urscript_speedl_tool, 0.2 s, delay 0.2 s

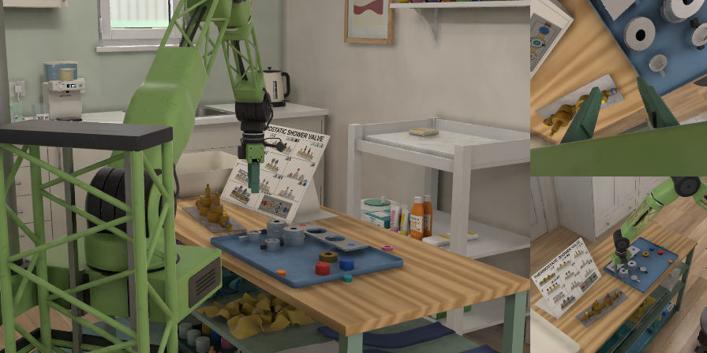R -35 494 2225, 0 100 0, 15 0 -99, 58. Base. Camera 628, 0 20 98, 100 0 0

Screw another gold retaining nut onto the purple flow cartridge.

speedl(in_tool([0.067, 0.253, 0.032, 0.00, -0.01, -0.84]), a=5)
rq_move(112)
set_base([0.000, 0.000, 0.00])
